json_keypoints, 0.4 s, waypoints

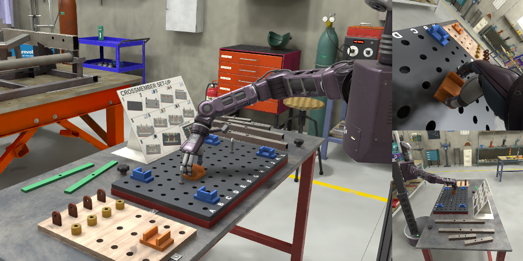R 509 -300 43, -1 1 -100, 50 87 1, 52, tips 12 6 105, 20 71 106, 5 70 105, -8 35 48, -18 35 43. Base. Camera 465 978 588, 3 -95 -31, -100 -4 3
{"arm": {"points": [509.6, -301.4, 162.8, 491.0, -331.1, 42.5, 526.9, -268.4, 43.2], "thumb": [12.3, 5.8, 104.7], "index": [19.9, 71.4, 105.6], "middle": [5.5, 70.0, 105.3], "ring": [-8.1, 34.9, 47.6], "little": [-18.4, 35.0, 43.4]}, "base": [0.0, 0.0, 0.000]}

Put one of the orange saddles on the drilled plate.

{"arm": {"points": [509.9, -301.1, 172.8, 489.2, -334.3, 52.5, 529.1, -264.7, 53.2], "thumb": [12.3, 3.4, 104.7], "index": [19.9, 74.2, 105.6], "middle": [5.5, 78.0, 105.1], "ring": [-8.0, 34.0, 52.7], "little": [-18.2, 33.5, 46.4]}, "base": [0.1, 0.1, 0.000]}
